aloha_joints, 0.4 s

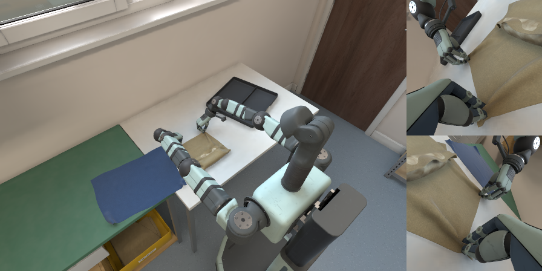R joints 92 5 39 24 5 -62 -87, 669 -99 793, 1 0 -100, 24 97 0, 0, tips 13 32 105, 20 41 105, 2 40 106, -10 38 102. L joints 92 3 44 22 15 -61 -94, 668 80 794, 1 0 -100, -25 97 -1, 0, tips 13 -32 105, 20 -42 105, 4 -41 106, -11 -38 103. Torso joints 614. Base. Camera -92 504 1875, 51 -41 -76, -63 -78 -1
[1.602, 0.048, 0.766, 0.382, 0.267, -1.068, -1.647, 0.00, 0.013, -0.032, 0.105, 0.020, -0.042, 0.105, 0.004, -0.041, 0.106, -0.011, -0.038, 0.103, 1.611, 0.094, 0.678, 0.416, 0.087, -1.087, -1.514, 0.00, 0.013, 0.032, 0.105, 0.020, 0.041, 0.105, 0.002, 0.040, 0.106, -0.010, 0.038, 0.102, 0.614, 0.000, 0.000, 0.000]

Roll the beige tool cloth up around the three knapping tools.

[1.686, 0.111, 0.806, 0.551, 0.327, -0.997, -1.676, 0.00, 0.014, -0.053, 0.097, 0.016, -0.030, 0.101, 0.004, -0.034, 0.103, -0.011, -0.038, 0.103, 1.707, 0.153, 0.684, 0.599, 0.111, -1.016, -1.516, 0.00, 0.015, 0.052, 0.097, 0.016, 0.029, 0.100, 0.004, 0.033, 0.102, -0.010, 0.038, 0.102, 0.614, 0.000, 0.000, 0.000]
